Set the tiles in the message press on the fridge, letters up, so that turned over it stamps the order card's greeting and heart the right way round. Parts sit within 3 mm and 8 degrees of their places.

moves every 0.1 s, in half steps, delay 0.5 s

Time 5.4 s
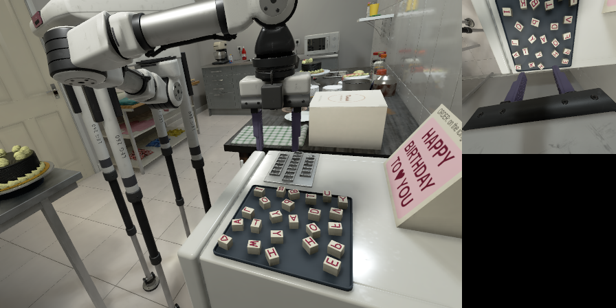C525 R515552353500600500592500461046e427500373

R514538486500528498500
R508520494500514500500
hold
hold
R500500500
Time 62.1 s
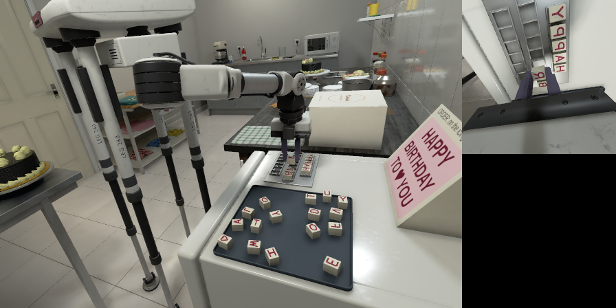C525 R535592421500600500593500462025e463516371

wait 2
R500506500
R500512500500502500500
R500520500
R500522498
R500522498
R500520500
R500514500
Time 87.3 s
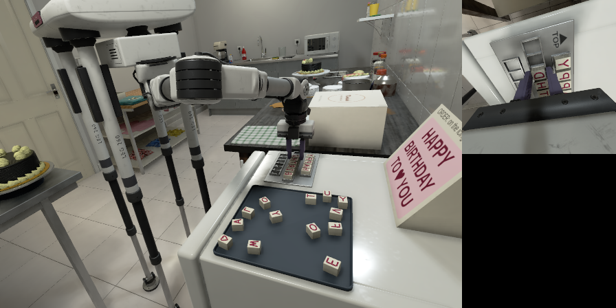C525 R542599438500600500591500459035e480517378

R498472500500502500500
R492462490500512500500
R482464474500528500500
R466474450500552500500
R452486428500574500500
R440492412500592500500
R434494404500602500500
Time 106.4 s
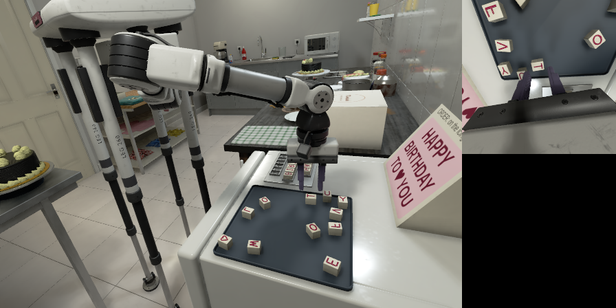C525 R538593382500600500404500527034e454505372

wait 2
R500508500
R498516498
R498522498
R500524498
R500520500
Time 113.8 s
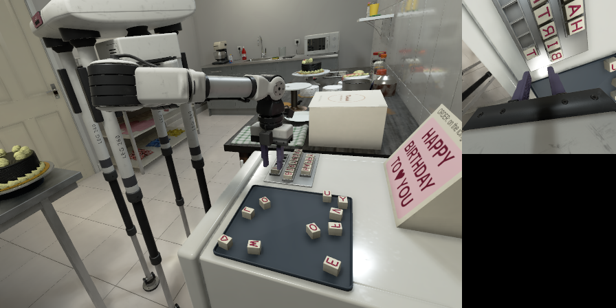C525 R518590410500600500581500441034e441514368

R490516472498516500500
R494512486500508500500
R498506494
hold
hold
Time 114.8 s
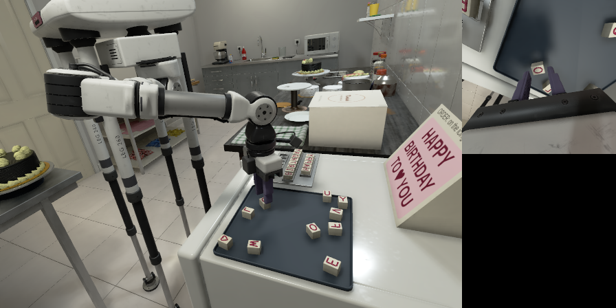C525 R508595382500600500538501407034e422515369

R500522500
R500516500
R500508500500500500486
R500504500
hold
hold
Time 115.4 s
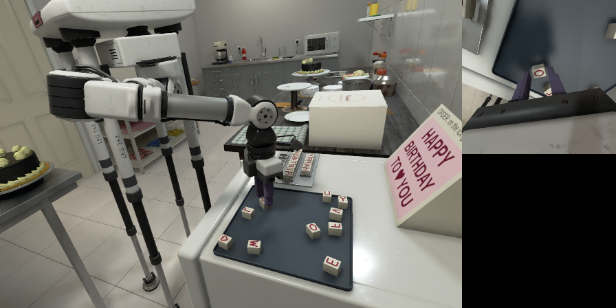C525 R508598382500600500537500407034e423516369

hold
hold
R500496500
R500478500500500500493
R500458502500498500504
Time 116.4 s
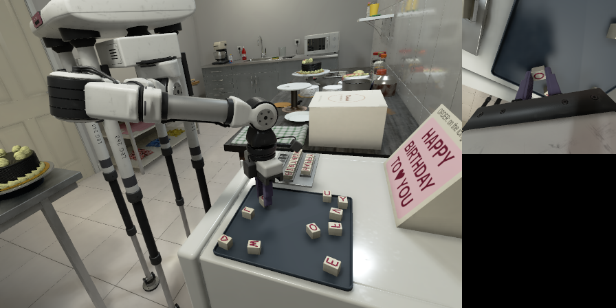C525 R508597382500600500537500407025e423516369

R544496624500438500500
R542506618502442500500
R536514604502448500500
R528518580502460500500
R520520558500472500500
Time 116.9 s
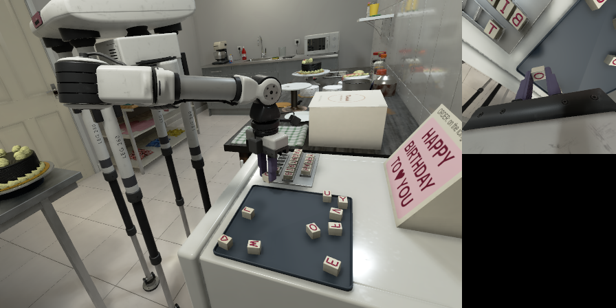C525 R514588397500600499560500420025e429511369

R512516532500484500500
R506510516500492500500
R502506506
hold
R500500500
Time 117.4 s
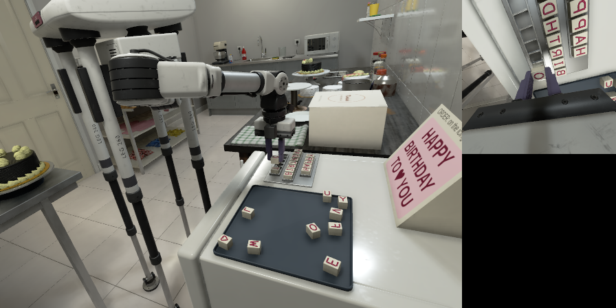C525 R523590423500600500589500455025e453513369

hold
hold
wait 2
R500506500
R502514500
R502520502
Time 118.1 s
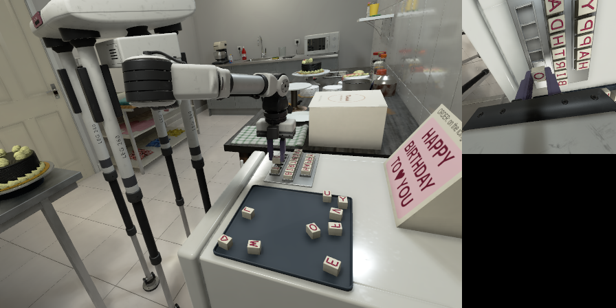C525 R525592427500600500591500459025e458514370

R500522502
R498520500e498520494
R500518498e500518496
R500514500
R500508500500500500510
R500502500500500500509
hold
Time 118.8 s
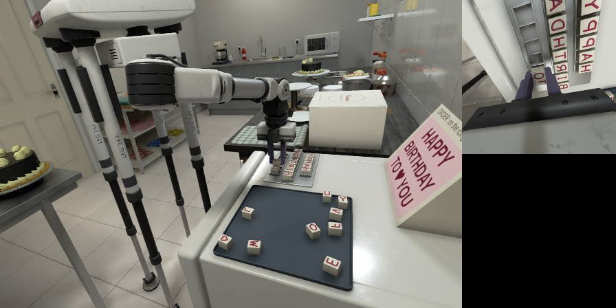C525 R525596427500600500591500459025e459516370

hold
hold
hold
hold
hold
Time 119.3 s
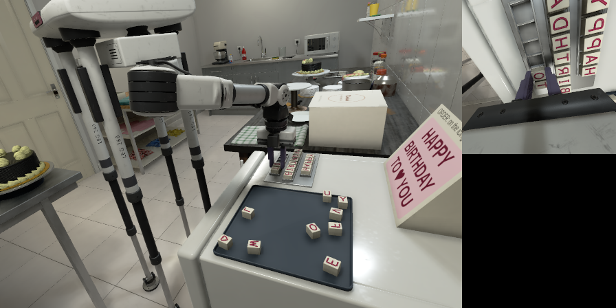C525 R525599427500600500591500459025e459518369

R500488500
R500474500
R494464492500510498500
R488464480500526498500
R478476460500550500500
R470488444500570500500
R464494432500586500500
R460494426500596500500
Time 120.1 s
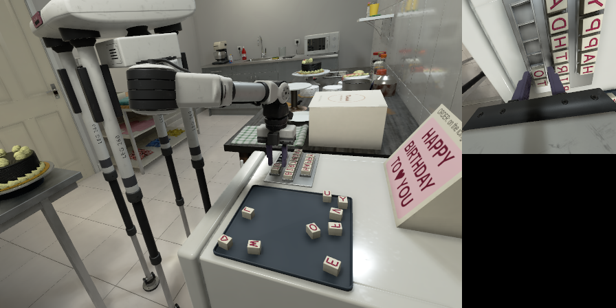C525 R525596427500600500591500459034e459517370

R458496422500598500500
R456496420498598500500
R456496420498600500500
R458498422500600502500
R458500422500600502500
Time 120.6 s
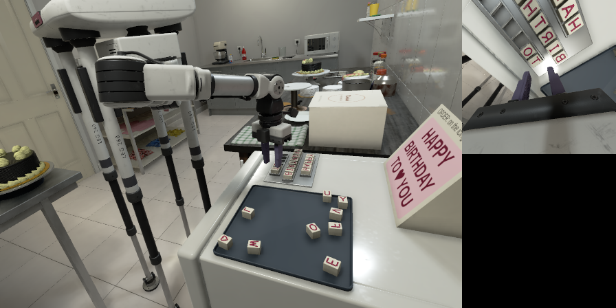C525 R519591416500600500562500421034e445512368

R458500422498600500500e438494514
R456500422498600500500e442492516
R456500422500598500500
R458502420500598500500
R458504420498598500500
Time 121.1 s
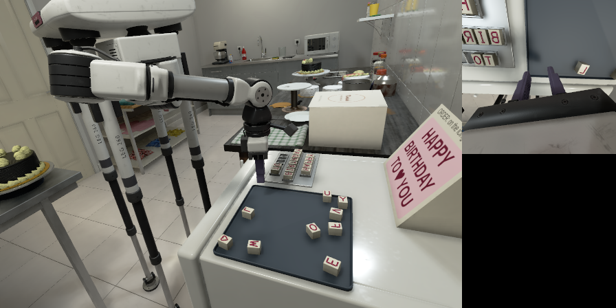C525 R507590395500600500477500403034e424508370

R458504422498600502500e466498514
R458504424498598502500e464526506
R462506430500590500500e468528504
R466508436500580500500e476512506
R474512452498562500500
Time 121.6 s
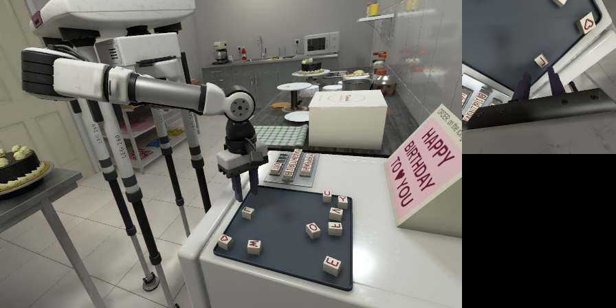C525 R496590375500600501410501457034e410505375

R482516466498542502500
R488516480500524502500
R494512490500512500500
hold
hold
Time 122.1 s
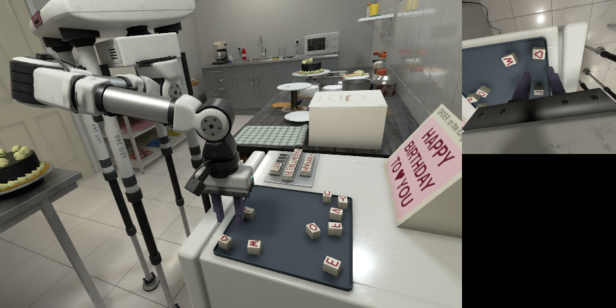C525 R486591356500600501408500538034e402508377

R500500500500500500500
hold
hold
hold
R500508500
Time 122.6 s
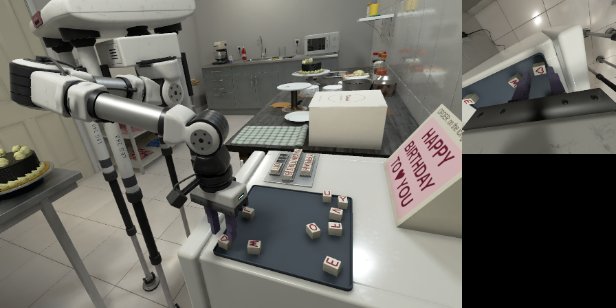C525 R483594351500600500418500558034e401509377

R500514502
R500522502
R500524502
R500518500
R498510498500500500486
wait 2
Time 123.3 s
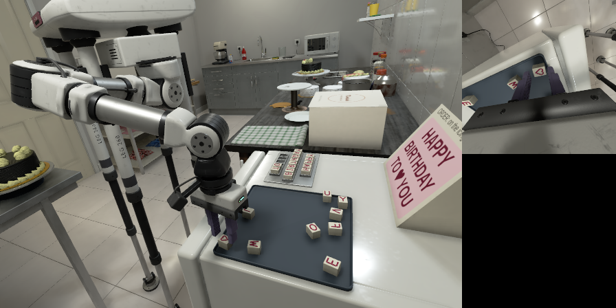C525 R483596351500600500418500558034e401510377

hold
hold
hold
R500496500
R500478500500500500493
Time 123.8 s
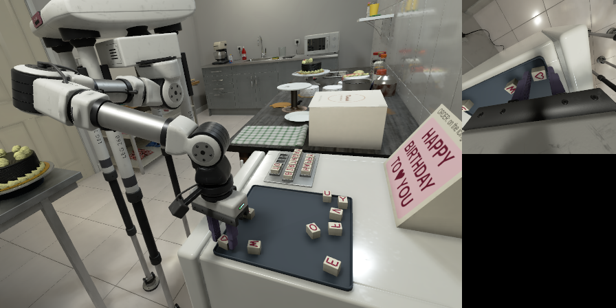C525 R483600351500600501418500558034e402512376

R502458502500498500504
R506452512500488500500
R512456524500474500500
R524470542500452500500
R532482560500430500500
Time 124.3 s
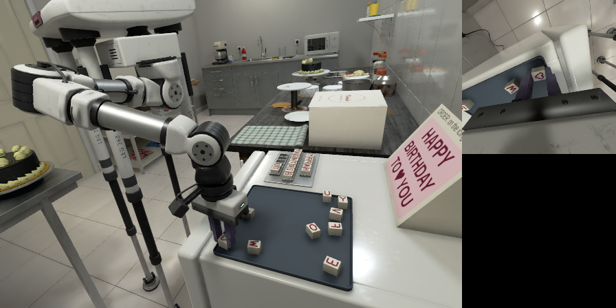C525 R483599351500600501418500558025e402512376

R540490572500414500500
R544494580502406500500
R546496584502402500500
R544496584502400500500
R546496584500400500500
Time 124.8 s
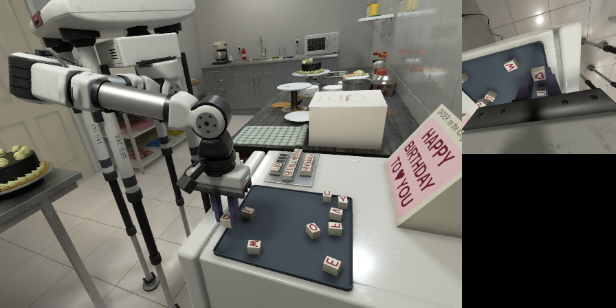C525 R486589358500600500406500535025e402507378

R546498584502400500500
R546500584502402500500
R546500584502402500500
R546500584502400500500
R544502582502400500500
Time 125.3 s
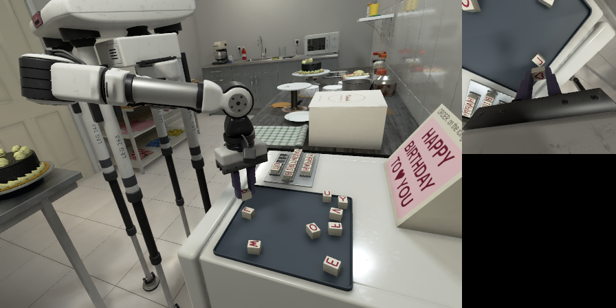C525 R498587378500600500412500452025e409508374

R544504582502402498500
R546504584502402498500
R546504584502400500500
R546504584500402500500
R542506576500410500500
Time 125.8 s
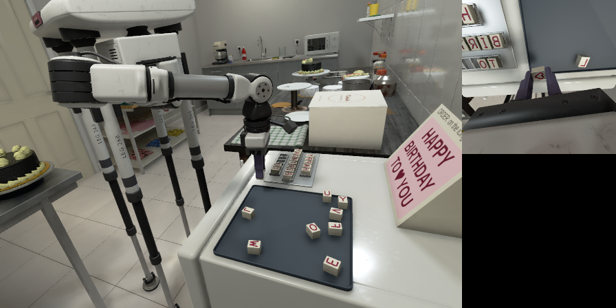C525 R510587400499600500483500401025e426510370

R536508566502420500500
R526512550502438500500
R520516536502458500500
R512516522500476500500
R506512510500488500500
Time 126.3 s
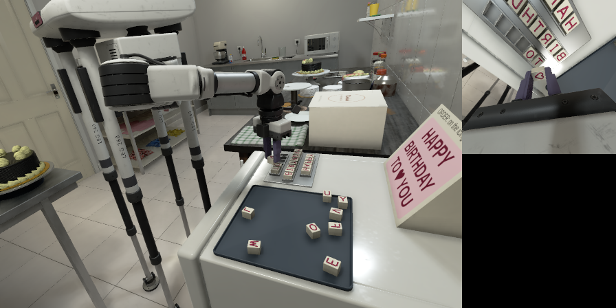C525 R523588424500600499571500430025e453515369

R502506504500494498500
hold
hold
hold
hold
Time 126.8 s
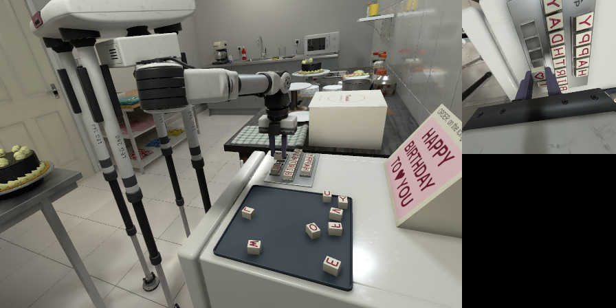C525 R527592432499600500591500459025e463518371

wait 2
R500506500
R500514502500502500500
R500520502
R500522500
R500522500e502516498
R500518500e504516500
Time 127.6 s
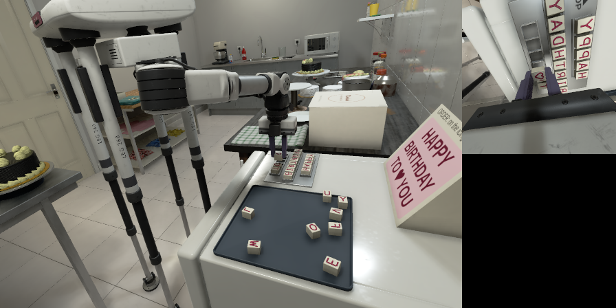C525 R527592432500600500592500460025e464518371

R500514500e506512502
R500508500500500500510
R500504500500500500509
hold
hold
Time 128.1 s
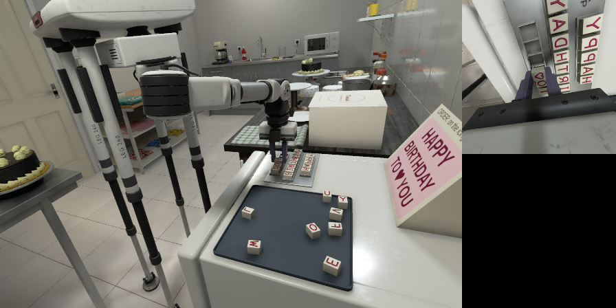C525 R527597432500600500591500459025e465521370

hold
hold
hold
hold
R500486500
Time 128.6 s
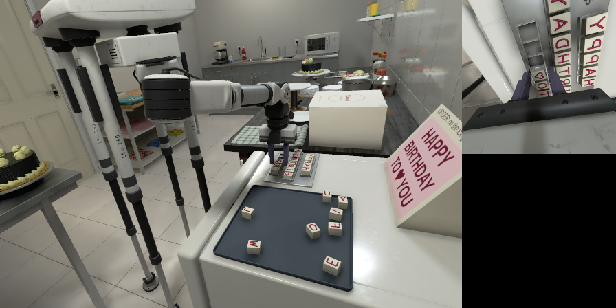C525 R527599432500600500591500459034e465522370

R502472498500498500500
R506462488500490500500
R514464474500478500500
R526474448500458500500
R536486428502438500500
R544492410502424502500
R548494402502416502500
R552496398500412500500
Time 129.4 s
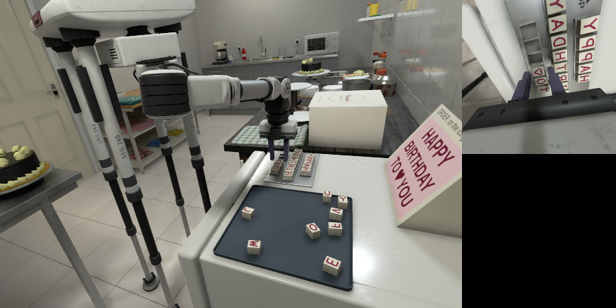C525 R528594432500600500592500462034e464520370

R552498398500410498500
R552502396500410498500
R552504398500412498500
R548508408500420500500
R542512420500428500500
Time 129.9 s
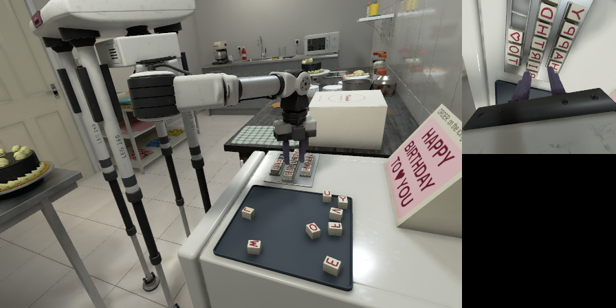C525 R537590412499600500599500516034e460521369

R532516438500444498500
R522518456500460498500
R512516474498478500500
R508512488498488500500
R504506496
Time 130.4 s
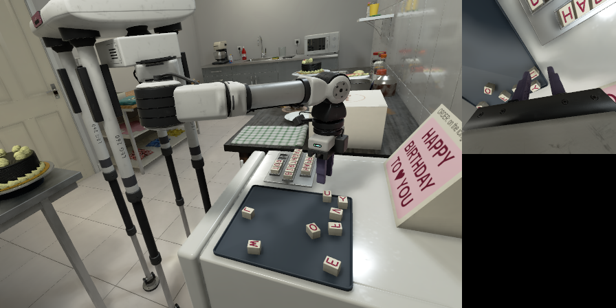C525 R550590386500600501560500580034e462525369

hold
hold
hold
hold
R502504494
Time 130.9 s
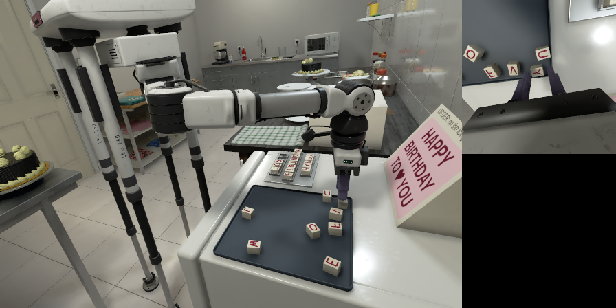C525 R555594375500600500531500595034e466529370

R502508490
R500514494
R500518498
R500518500
R500516500
R500512500
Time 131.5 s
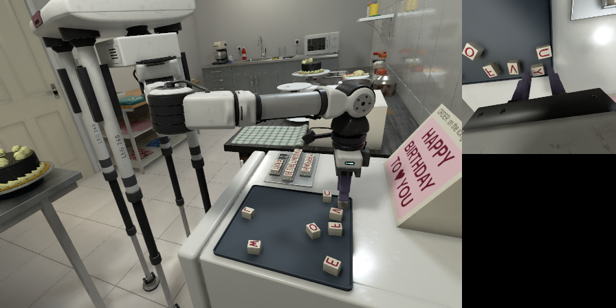C525 R556595374500600500530500595034e466529370

R500506498500500500486
R500502498
hold
hold
hold
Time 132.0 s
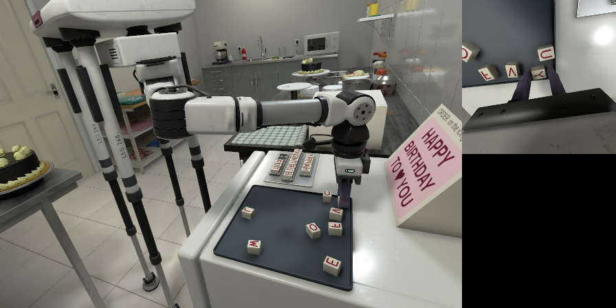C525 R556599374500600500530500595034e467531370

hold
R500496500500500500493
R500480500500500500504
R500460504500502500500
R494452514500510500500
R488454530500522500500
R476466556500542500500
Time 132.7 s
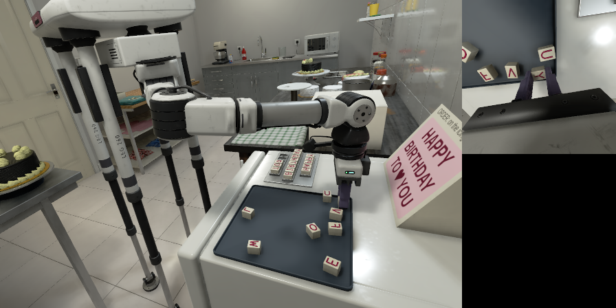C525 R556600374500600500530500595025e467531370

R466478582500562500500
R458488600500576500500
R454492610500584502500
R452496614500586502500
R452498616500588500500e500486502
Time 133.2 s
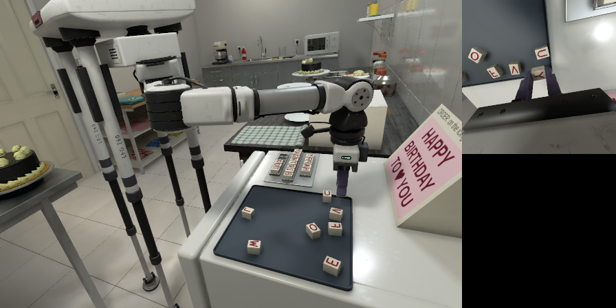C525 R554591377500600500538500593025e465526370

R452502616500588500500
R454506614500588500500
R458510606500580502500
R462512594500572500500
R470516570500556500500
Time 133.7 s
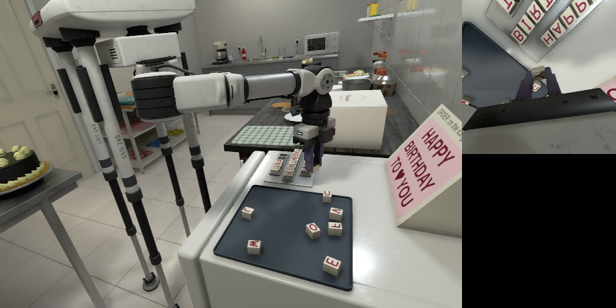C525 R544587402500600499587500550025e461520370

R480518550502540500500
R488516530502522500500
R494510514500512500500
R498506506
R500502502
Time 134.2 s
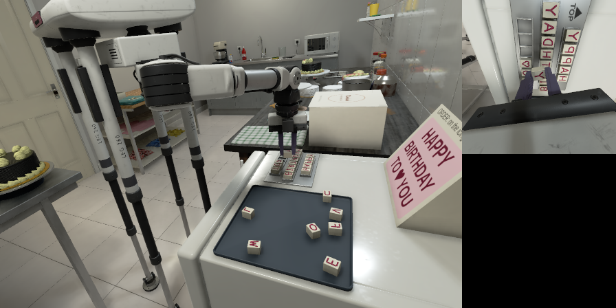C525 R533589430500600499598500479025e466516372

hold
hold
hold
hold
hold
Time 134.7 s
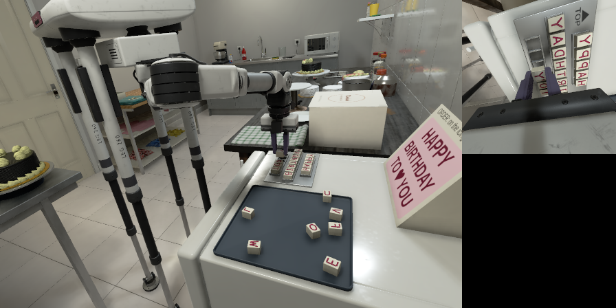C525 R530592438500600500591500460025e470517373

R500506500
R500514500
R500520500
R500522500
R502520500
R500518500
R500512500
R500508500500500500510
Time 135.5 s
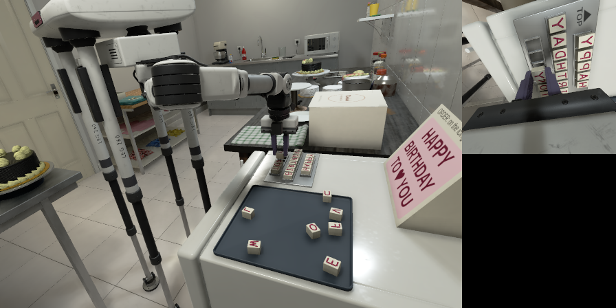C525 R530594438500600500591500460025e470517373

R500504500500500500509
hold
hold
hold
hold
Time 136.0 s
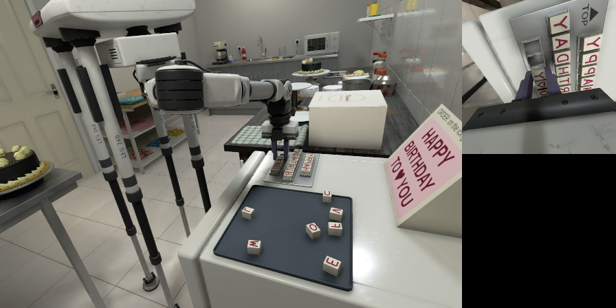C525 R530598438500600500591500460025e471520373

R500486500
R500474498
R500464484500504500500
R500464466500510500500
R502474434500520500500
R502486408500528500500
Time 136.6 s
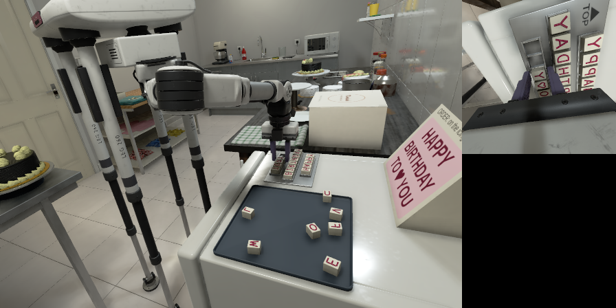C525 R530599438500600500591500460034e471520373

R504492386500536500500
R501494376500538500500e430506484
R501496372500540500500
R501496372500540500500
R503498370500540500500
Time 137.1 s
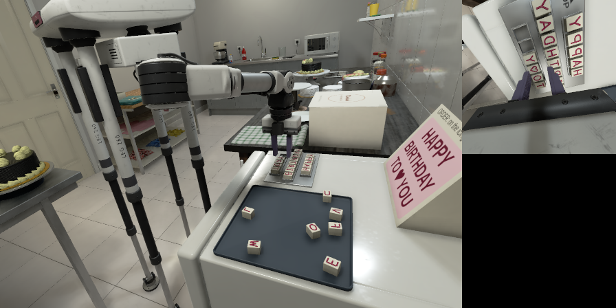C525 R530591428500600500587500451034e465516371

R503502370498540500500
R501504370498540500500
R501506374498538500500
R504508384500536500500
R504510396500532498500
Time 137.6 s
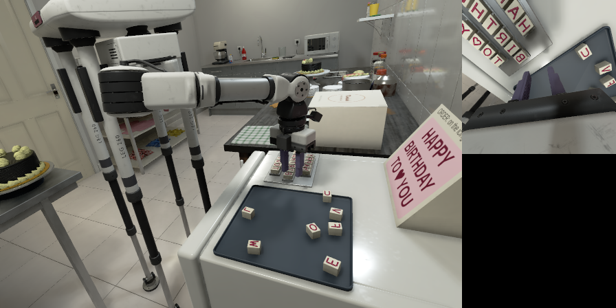C525 R530589396500600501565501424034e448517368

R502514420498524498500
R502516444498516500500
R502516470498510500500
R502512486
R500506494
